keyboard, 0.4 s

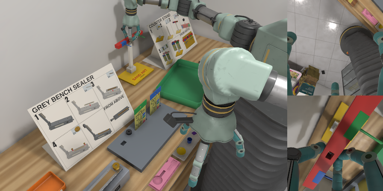R -82 655 1239, -6 100 4, 81 7 -59, 18, tips 0 -28 147, 6 10 141, -7 10 141. L 138 479 338, 0 100 0, -51 0 86, 142, tips 0 82 147, 71 -41 147, -71 -41 147. Base. Camera 892, -1 66 75, 100 1 0

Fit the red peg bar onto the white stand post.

R> d1 x15 thumb 0 2 -1 index -1 -1 -1 middle 1 -1 0
